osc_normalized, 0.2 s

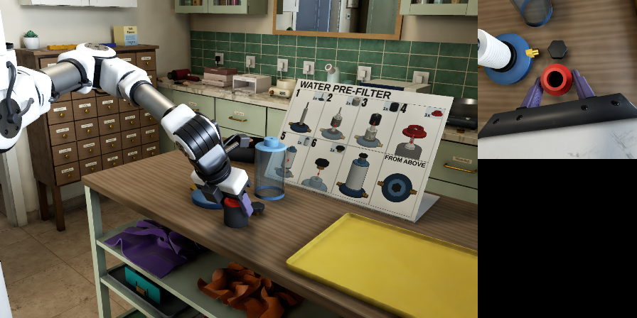R 608 -257 920, 56 -8 -83, -14 -99 0, 55. Camera -143 -632 1314, 85 42 -32, 44 -90 1

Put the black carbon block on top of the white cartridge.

[0.000, 0.000, 0.043, 0.000, 0.000, 0.000, 0.18]
